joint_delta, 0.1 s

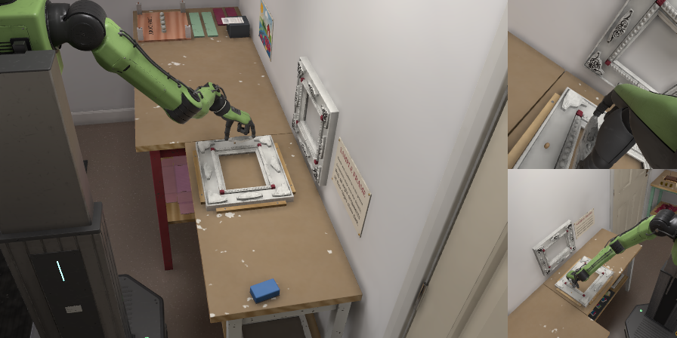R joints -2 40 65 -67 93, 335 -596 87, -3 -7 -100, -6 -100 7, 61, tips 15 -6 124, 15 94 125, 6 45 63, -10 44 55. Torso joints 889. Base. Camera -1131 -352 1171, 75 -15 -64, -17 -98 3

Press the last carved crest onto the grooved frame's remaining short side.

R502499491505504485t500513502i501487501m500500500r500500500 B501500538
